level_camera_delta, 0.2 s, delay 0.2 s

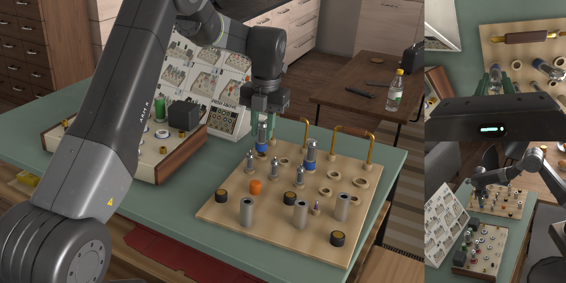R 127 529 976, 0 100 -1, 89 0 -45, 27. Base. Camera 610, 0 49 87, 100 -1 0

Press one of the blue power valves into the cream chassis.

R445451493500500500473 B500500500
